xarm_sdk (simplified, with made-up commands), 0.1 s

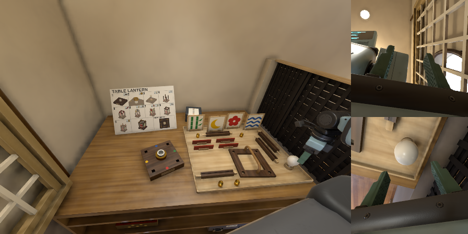R 301 -712 959, -1 0 -100, 31 -95 0, 72. L 120 265 1047, 48 5 87, 4 100 -8, 52. Base. Camera 106 -26 1453, 78 -25 -57, -30 -95 0
right.set_servo_cartesian([300.9, -712.5, 958.6, -180.0, 0.8, 17.8])
right.set_gripper_position(556)
left.set_servo_cartesian([119.8, 264.6, 1047.2, -5.0, 28.8, -4.6])
left.set_gripper_position(399)
base.move(0.0, 0.0, 0.0)

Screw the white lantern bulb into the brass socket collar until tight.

right.set_servo_cartesian([306.9, -710.1, 952.6, -180.0, 0.8, 17.8])
left.set_servo_cartesian([119.8, 264.5, 1047.2, -5.0, 28.7, -4.6])
base.move(-0.2, 0.0, 0.0)
